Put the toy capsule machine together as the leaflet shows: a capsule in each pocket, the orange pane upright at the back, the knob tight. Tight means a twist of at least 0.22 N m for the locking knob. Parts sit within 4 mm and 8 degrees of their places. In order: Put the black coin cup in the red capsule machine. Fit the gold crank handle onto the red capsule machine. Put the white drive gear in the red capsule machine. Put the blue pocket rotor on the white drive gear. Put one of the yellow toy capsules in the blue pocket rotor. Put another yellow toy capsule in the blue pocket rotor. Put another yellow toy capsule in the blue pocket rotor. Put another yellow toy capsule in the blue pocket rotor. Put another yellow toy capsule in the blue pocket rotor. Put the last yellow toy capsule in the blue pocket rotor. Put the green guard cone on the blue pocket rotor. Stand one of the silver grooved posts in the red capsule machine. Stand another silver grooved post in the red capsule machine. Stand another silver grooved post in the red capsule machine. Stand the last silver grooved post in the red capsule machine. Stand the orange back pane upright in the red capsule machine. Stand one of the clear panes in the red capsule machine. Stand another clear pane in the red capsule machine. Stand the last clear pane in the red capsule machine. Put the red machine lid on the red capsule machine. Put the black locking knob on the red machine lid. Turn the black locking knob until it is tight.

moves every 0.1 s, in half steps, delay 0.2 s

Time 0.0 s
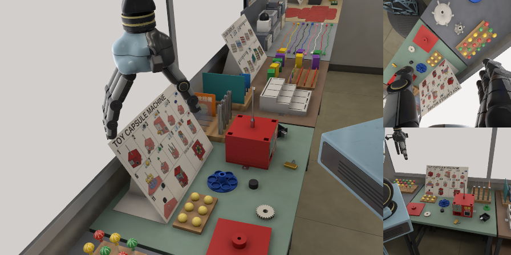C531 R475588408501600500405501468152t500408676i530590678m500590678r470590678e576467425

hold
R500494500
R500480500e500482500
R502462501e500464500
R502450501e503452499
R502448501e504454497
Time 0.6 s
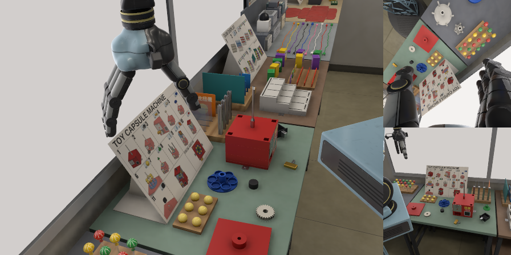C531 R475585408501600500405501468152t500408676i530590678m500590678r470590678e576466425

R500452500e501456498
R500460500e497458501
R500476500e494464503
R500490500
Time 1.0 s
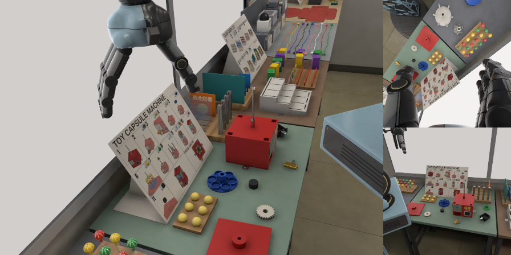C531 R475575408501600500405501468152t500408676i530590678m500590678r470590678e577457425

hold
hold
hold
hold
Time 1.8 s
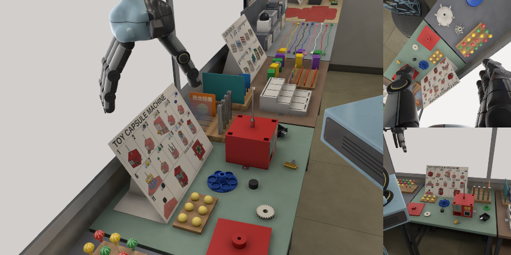C531 R478574410501600501407501464152t500408676i530590678m500590678r470590678e577452425

R586528560500478500500
R585528561500478500500
R586528562500476500500
R588528563500476500500
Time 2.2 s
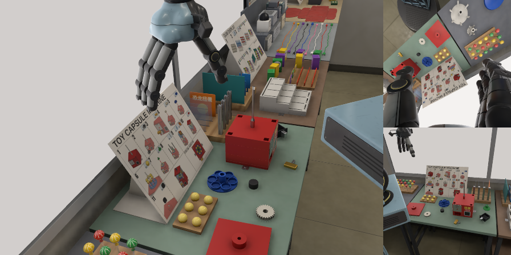C531 R495579422500600500413500450152t500408676i530590678m500590678r470590678e589447425

R586528562501478498500
R586528562501478498500
R586528562501478498500
R586528562502478501500
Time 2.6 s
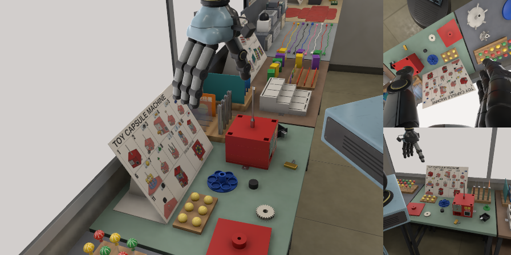C531 R512585435500600500423500437152t500408676i530590678m500590678r470590678e600444424

R586528562502478501500
R586528562503476499500
R586528562501476498500
R586528562501478498500
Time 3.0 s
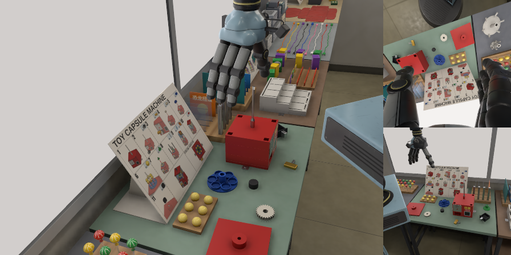C531 R530591448499600500434499425152t500408676i530590678m500590678r470590678e608442422

R586528562501478498500
R589528562501478498500
R586528562503478499500
R585528561503478499500
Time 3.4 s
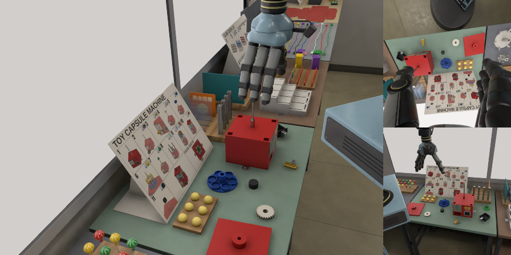C531 R547597461500600499448499415152t500408676i530590678m500590678r470590678e613442423

R572524552501480498500
R555518540501486498500
R531508522503492499500
hold
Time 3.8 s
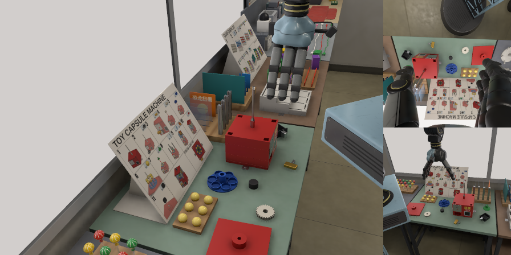C531 R563603472499600499461499408152t500408676i530590678m500590678r470590678e617442427

hold
R498500499
hold
hold
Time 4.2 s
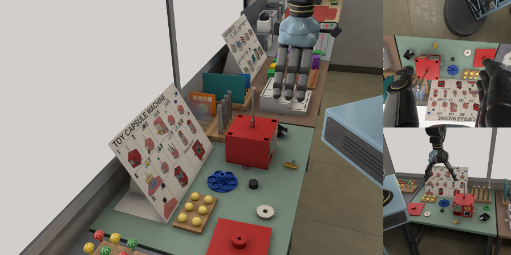C531 R565603474499600500463500407152t500408676i530590678m500590678r470590678e618442428

hold
R512516527498508499500t500503500i500497500m500497500r500497500
R524532555498516499500t500507500i500493500m500493500r500493500
R536544580497522501500t500510500i500490500m500490500r500490500
R539548586500524500500t500510500i500490500m500490500r500490500
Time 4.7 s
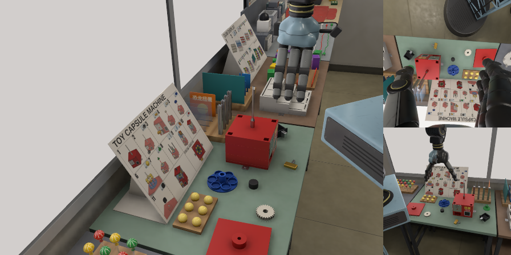C531 R566604475500600500462500408152t500408676i530590678m500590678r470590678e618443430

R542550588500524500500t500509499i500490499m500490499r500490499
R539550593502524501500t500508499i500490499m500490499r500490499
R537548597502526501500t500507500i500489500m500489500r500489500
R537548594501526498500t500506500i500489500m500489500r500489500
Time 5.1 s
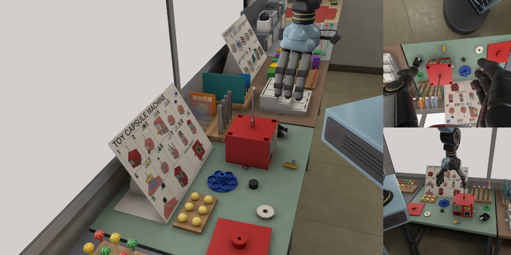C531 R573614492500600498447498415134t500420676i530577678m500577678r470577678e618449448

R532548594501526498500t500507500i500489500m500489500r500489500
R527546598503526499500t500508500i500488500m500488500r500488500
R524544601502526501500t500508499i500488500m500488500r500488500
R516540601502526501500t500509499i500488500m500488500r500488500
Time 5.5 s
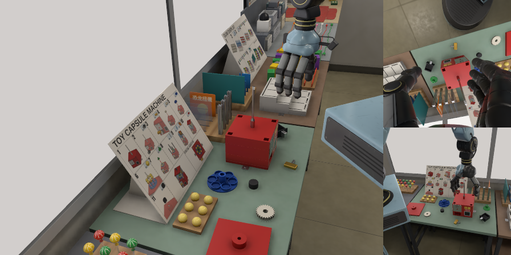C531 R580624512499600498433498426113t500427676i530564678m500564678r470564678e619458465

R500534601502528501500t500509500i500488500m500488500r500488500
R484532601502526501500t500510500i500489500m500489500r500489500
R472548587502522501500t500511500i500495500m500495500r500495500
R470570570501516498500t500511500i500496500m500496500r500496500
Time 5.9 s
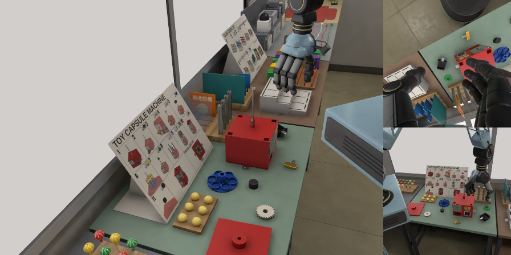C531 R583632532498600498420497440090t500437676i530550678m500550678r470550678e620468479

R475592548503512499500t500510500
R481602533503508499500t500510500i500498500m500498500r500498500
R487608518502506501500t500506500i500496500m500496500r500496500
R492608514t500501500i500499500m500499500r500499500
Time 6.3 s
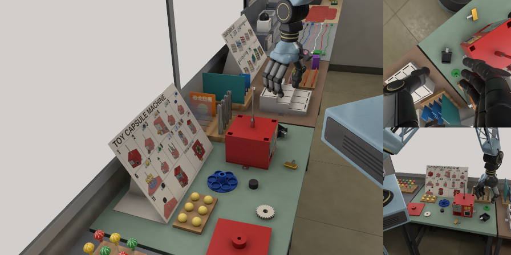C531 R578646548498600498413497451072t500448676i530543678m500543678r470543678e613482493

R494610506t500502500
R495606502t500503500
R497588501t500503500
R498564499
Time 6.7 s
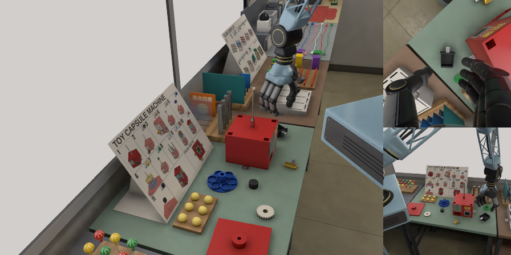C531 R576668551498600497411497454065t500453676i530541678m500541678r470541678e608499504

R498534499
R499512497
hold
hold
